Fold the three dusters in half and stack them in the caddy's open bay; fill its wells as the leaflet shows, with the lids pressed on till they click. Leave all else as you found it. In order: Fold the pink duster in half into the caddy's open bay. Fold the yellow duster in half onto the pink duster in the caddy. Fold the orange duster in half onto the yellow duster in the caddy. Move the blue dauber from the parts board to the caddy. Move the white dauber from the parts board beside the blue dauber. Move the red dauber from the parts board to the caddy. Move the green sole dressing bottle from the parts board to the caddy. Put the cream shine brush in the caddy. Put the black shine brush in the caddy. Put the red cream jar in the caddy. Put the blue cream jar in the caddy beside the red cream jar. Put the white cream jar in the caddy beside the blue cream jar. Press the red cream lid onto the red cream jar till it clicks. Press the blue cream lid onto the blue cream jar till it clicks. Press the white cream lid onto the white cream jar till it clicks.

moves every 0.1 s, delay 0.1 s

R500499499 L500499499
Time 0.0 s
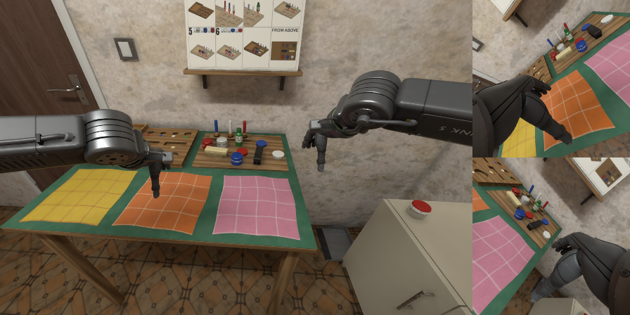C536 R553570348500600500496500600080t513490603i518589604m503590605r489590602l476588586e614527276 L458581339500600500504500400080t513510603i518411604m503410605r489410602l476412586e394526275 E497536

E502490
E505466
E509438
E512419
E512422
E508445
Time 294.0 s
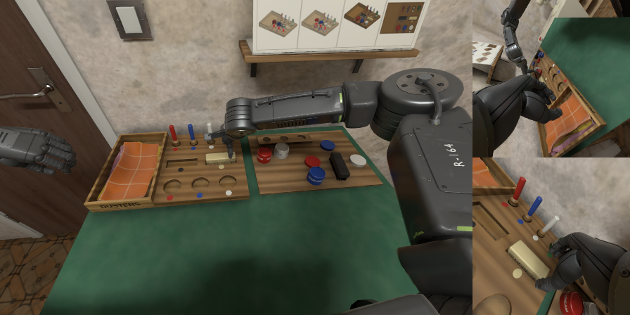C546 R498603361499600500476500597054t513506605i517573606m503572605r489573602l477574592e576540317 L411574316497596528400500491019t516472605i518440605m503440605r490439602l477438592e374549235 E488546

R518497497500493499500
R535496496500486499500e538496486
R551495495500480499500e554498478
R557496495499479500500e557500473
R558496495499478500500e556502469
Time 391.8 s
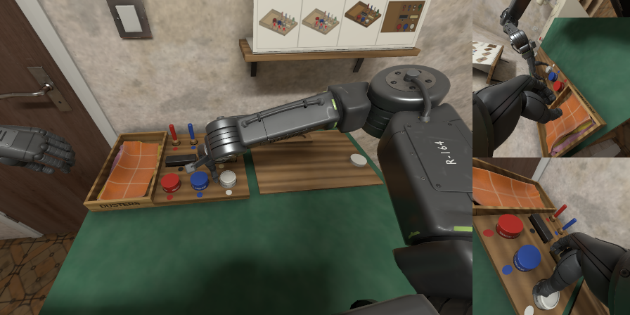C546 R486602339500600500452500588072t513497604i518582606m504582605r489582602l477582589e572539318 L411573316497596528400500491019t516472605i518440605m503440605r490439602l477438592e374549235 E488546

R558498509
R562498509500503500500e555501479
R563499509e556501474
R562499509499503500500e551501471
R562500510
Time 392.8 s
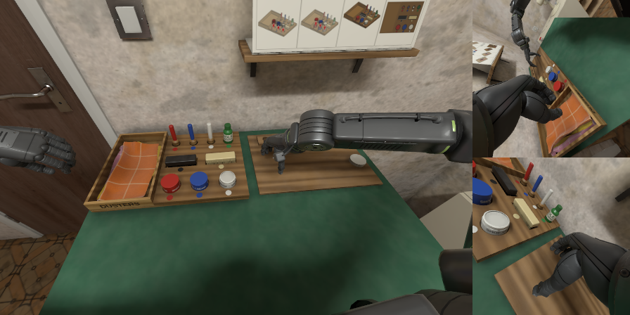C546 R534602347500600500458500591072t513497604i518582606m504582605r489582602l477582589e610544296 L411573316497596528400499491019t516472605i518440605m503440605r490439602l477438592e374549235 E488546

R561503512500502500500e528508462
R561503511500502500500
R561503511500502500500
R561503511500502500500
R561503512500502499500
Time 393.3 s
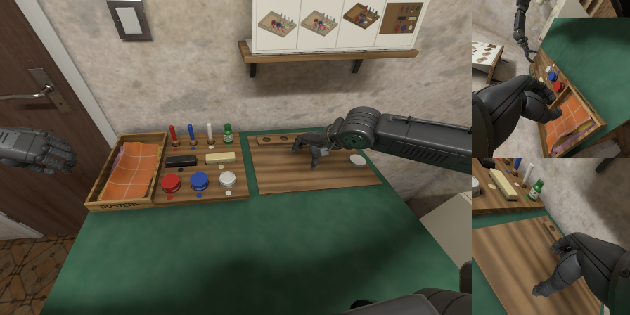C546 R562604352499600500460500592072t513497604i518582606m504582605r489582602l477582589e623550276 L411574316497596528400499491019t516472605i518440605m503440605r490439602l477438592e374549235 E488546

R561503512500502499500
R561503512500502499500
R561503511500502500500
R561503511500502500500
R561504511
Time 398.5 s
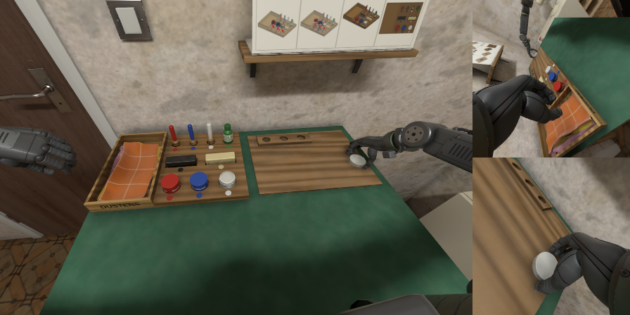C546 R611619362500600500465500594060t513504604i518577606m504576605r489577602l477577591e626554270 L411574316497596528400499491019t516472605i518440605m503440605r490439602l477438592e373549235 E488546

Rt500505500i500497500m500495500r500495500l500494500
Rt500505500i500496500m500495500r500495500l500494500
Rt500505500m500495500r500495500l500494500
Rt499500500i500496500m500498500r500495500l500494500
Rt500499500i500496500m499500500r500495500l500494500
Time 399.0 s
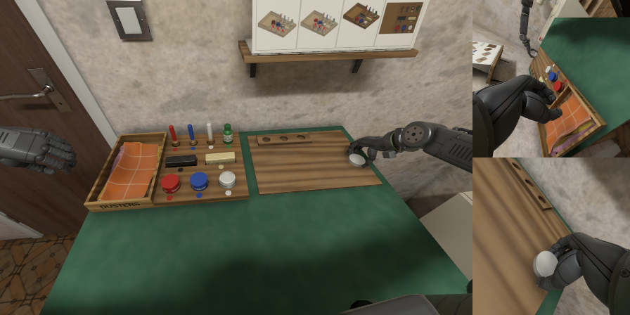C546 R611619362500600500465500594049t513509604i518572606m504570606r489570602l477568592e626554270 L411574316497596528400499491019t516472605i518440605m503440605r490439602l477438592e373549235 E488546

Rr500495500l500494500
Rt501515499i500495500m500496499r500498500l500502500
Rt502531494i500488499m501492499
Rt504541487i500482497m501489497
Rt503537488i499480497m500488498
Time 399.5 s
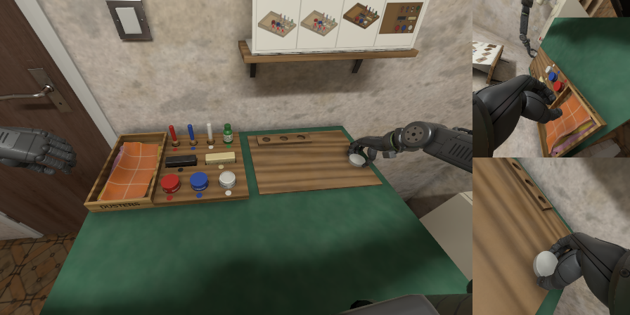C546 R611619362500600500465500594045t513512605i518571606m503570606r490565602l476566592e626554270 L411574316497596528400499491019t516472605i518440605m503440605r490439602l477438592e373549235 E488546

Rt503537487i499477495m500484496r500498500l500499500
Rt503535488
hold
hold
Rt502529492i499482498m501487498
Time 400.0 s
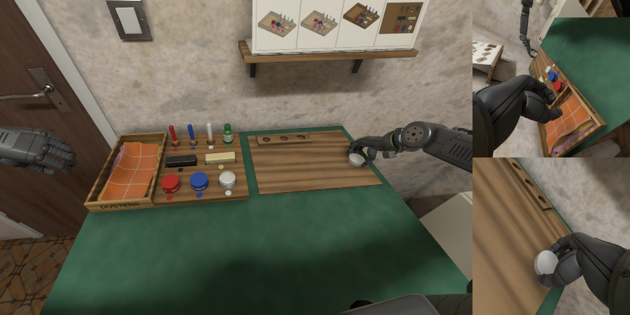C546 R611619362500600500465500593044t513513605i518570605m503570605r489564602l476565592e626554270 L411574316497596528400499491019t516472605i518440605m503440605r490439602l477438592e373549235 E488546

Rt502526493i499484498m501488498
hold
R500496499
R500491499
R493481497499499500500t501530491i499482497m501487497
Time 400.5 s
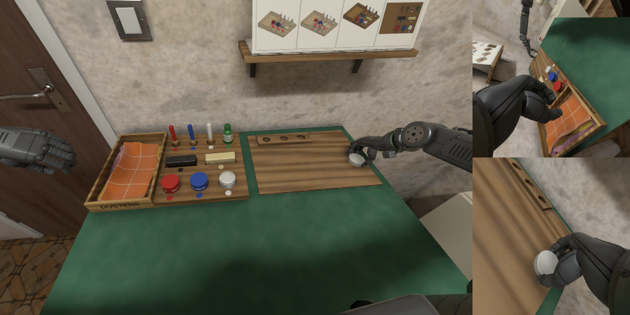C546 R611619362500600500465500593045t514513605i518571605m503570605r489564602l476565592e626554270 L411574316497596528400499491019t516472605i518440605m503440605r490439602l477438592e373549235 E488546

R479470495499498501500t502533489i499479497m501486497
R463467491499497501500t502537487i499477496m501485497
R451474488500497500500
R444484486500496500500
R441490485500496500500
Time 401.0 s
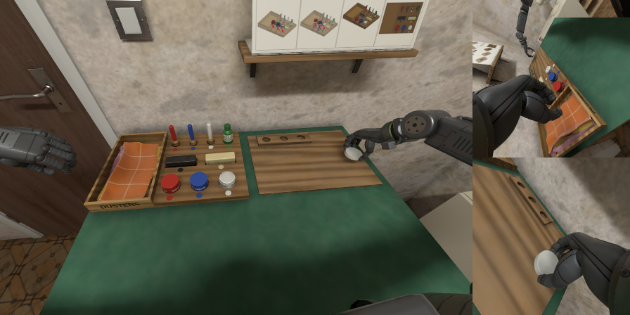C546 R599608360500600500462500592044t513513604i518570605m503570605r489564602l476565592e627553268 L411574316497596528400499491019t516472605i518440605m503440605r490439602l477438592e373549235 E488546

R440494485500496501500
R439495484500497501500
R439496484500497501500
R440496484500497500500
R440495485500496500500e489494524
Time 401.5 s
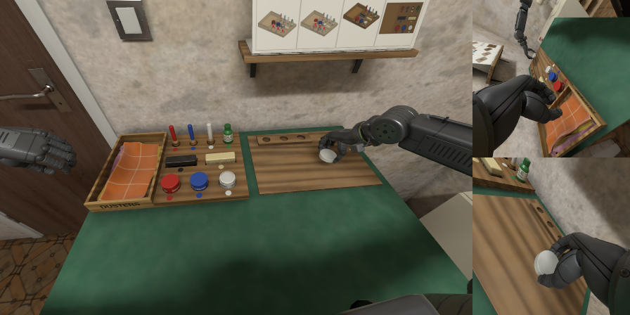C546 R574606354500600500457500590044t513513604i518570605m503570605r489564602l476565592e625552272 L411574316497596528400499491019t516472605i518440605m503440605r490439602l477438592e374549235 E488546

R440495485500496500500e486492527
R439495484500496501500e483490531
R440495484500496501500
R440495484
R440495485500497500500
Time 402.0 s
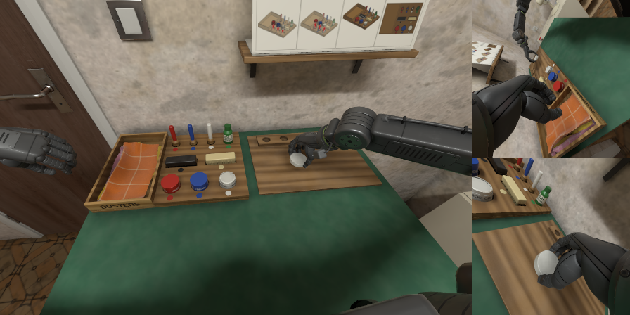C546 R551604349500600500453500588044t513513604i518570605m503570605r489564602l476565592e621549282 L411574316497596528400499491019t516472605i518440605m503440605r490439602l477438592e374549235 E488546

R440496485500496500500
R440496485500496501500
R440498484500496501500e463493538
R440499484500497501500e458493538
R440501484500497500500
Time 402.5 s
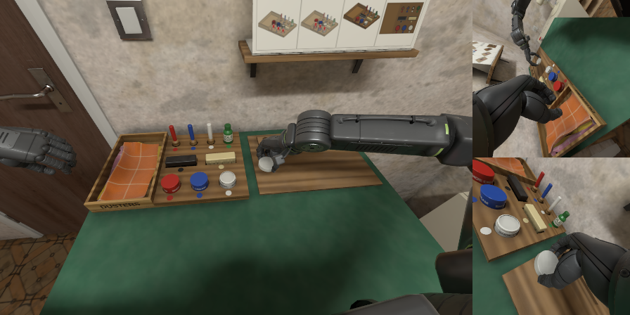C546 R523603343500600499448500585044t513513604i518570605m503570605r489564602l476565592e605546302 L411574316497596528400499491019t516472605i518440605m503440605r490439602l477438592e374549235 E488546

R441504485500497500500
R447508487
R458511491
R473510494
Rt503529491i498482497m501486497
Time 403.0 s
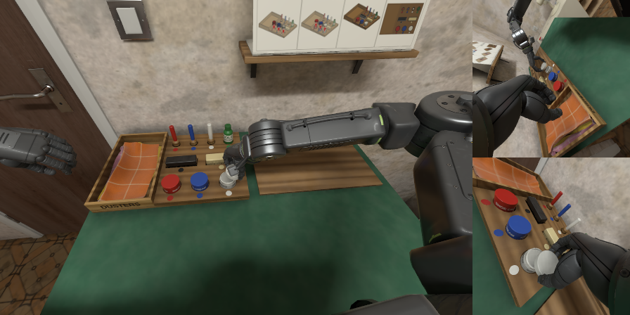C546 R502605338501600499446501584044t513513604i518570605m503570605r489564602l476565592e590547312 L411574316497596528400499491019t516472605i518440605m503440605r490439602l477438592e374549235 E488546

R497502498t503526493i498484498m501487497
hold
R501500499m501488498
Rt501530491i500482497
Rt501534489i500480497m501486497
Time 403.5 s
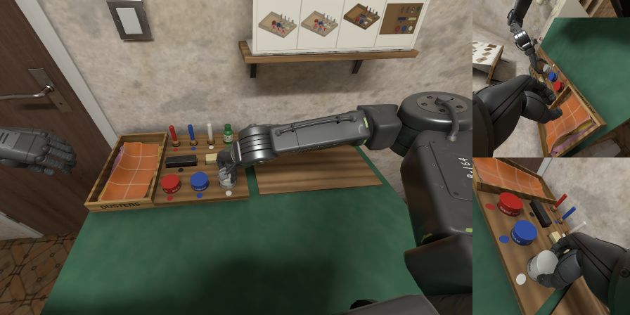C546 R498607338500600499445501584045t514513604i517571605m503570605r489564602l476565592e586548314 L411574316497596528400499491019t516472605i518440605m503440605r490439602l477438592e374549235 E488546

Rt502537487i500477496m501485497
hold
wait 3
R502500500t501529491i498482497m500487497
Rt500526493i498484498m500488497
hold
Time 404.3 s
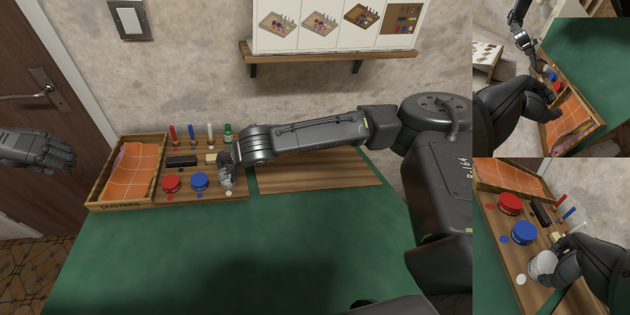C546 R498607338500600499445501584044t514513604i518571605m503570605r489564602l476565592e586548314 L411574316497596528400499491019t516472605i518440605m503440605r490439602l477438592e374549235 E488546

Rm501488498
Rt501530491i500481497m501487497
Rt502534489i500479497m501486497
Rt502537487i499477496m501485497
R501500499
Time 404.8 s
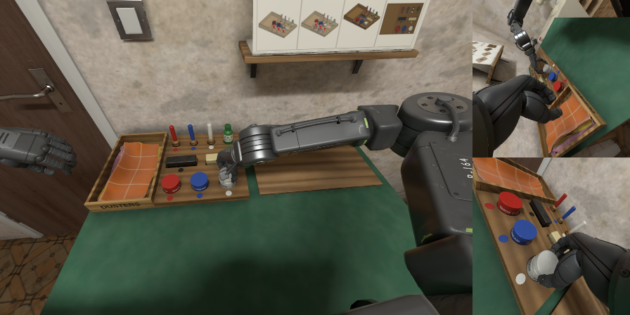C546 R499607338500600499445501584044t513513604i518570605m503570605r489564602l476565592e587548314 L411574316497596528400499491019t516472605i518440605m503440605r490439602l477438592e374549235 E488546

R500501500501500500500
R500502500r500494499
R500503500
R501504499t502530492i500482498m501487498r500497499e500499500
R501504499t501526493i500484498r501501500 Le500501502
R501503499t501527493m501488497
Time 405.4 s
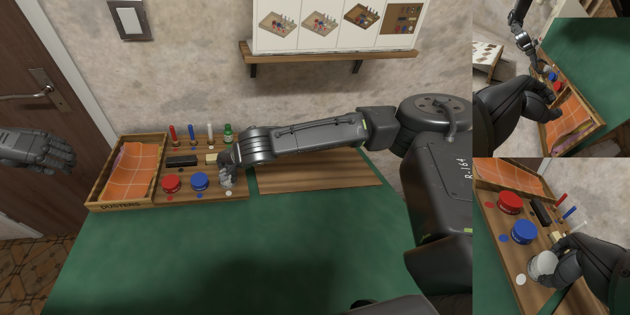C546 R498608338500600500445500584044t513513604i517570605m503570605r489562602l476565592e586548314 L411574316497596528400499491019t516472605i518440605m503440605r490439602l477438592e374549235 E488546

R500502499r501499500
R501504499r500497499
R501504499
R501504499t502531491i499482497m501487497
R501504499t502534489i499480497m501486497r500498500
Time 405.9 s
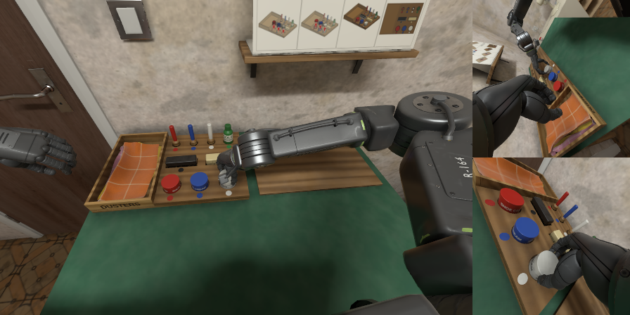C546 R498610338500600500445500584045t513512604i518570605m503570605r489562602l476565592e586548314 L411574316497596528400499491019t516472605i518440605m503440605r490439602l477438592e374550235 E488546

Rt503538487i499478497m501485497
hold
hold
R501503500i499478496
R501505500
R501508500
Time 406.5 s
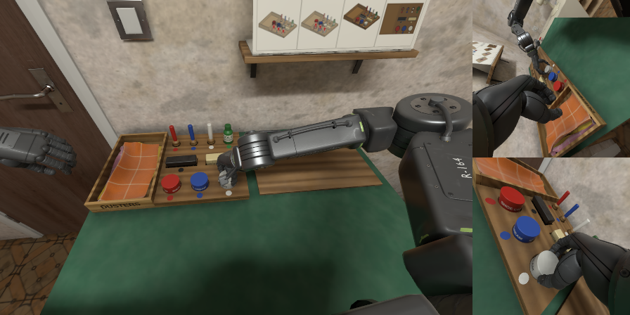C546 R498611338500600500445500584044t513513604i518570606m503570605r489562602l476565592e585549315 L411574316497596528400499491019t516472605i518440605m503440605r490439602l477438592e374550235 E488546

R501509500
R501510500
R502510500
R502511499i499479496m501487497
hold
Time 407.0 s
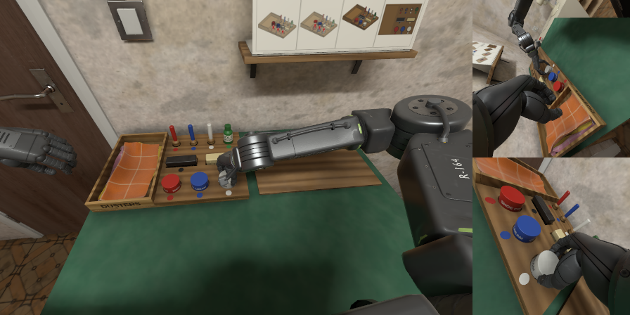C546 R498612339500600501445499584044t513513604i518569605m503569605r489562602l476565592e585550315 L411574317497596528400499491019t516472605i518440605m503440605r490439602l477438592e374550236 E488546

R502511499
R502511500499500500500
hold
R502511500
R502511499
R502512499
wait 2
R502507499
